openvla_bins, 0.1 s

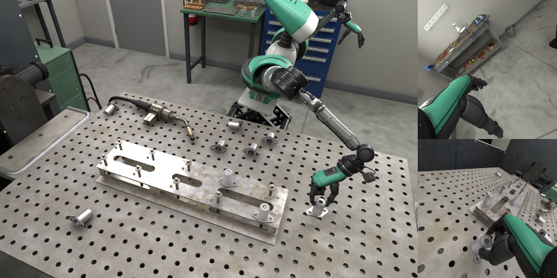R 378 217 1002, -3 89 45, -99 -7 8, 16, tips 15 24 124, 15 66 125, 7 43 67, -9 40 59, -21 39 53. L 830 -558 1736, 0 77 64, -92 -25 30, 96, tips 15 12 123, 21 -106 124, 4 -106 125, -13 -107 122, -28 -104 102. Base. Camera 916, 0 -77 -64

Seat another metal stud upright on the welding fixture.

128 121 124 128 128 128 2 128 128 128 128 128 128 128 128 128 128 128 128 128 128 128 128 128 128 128 128 128 255 128 128 128 128 128 128 128 128 128 128 128 128 128 128 128 128 128 128
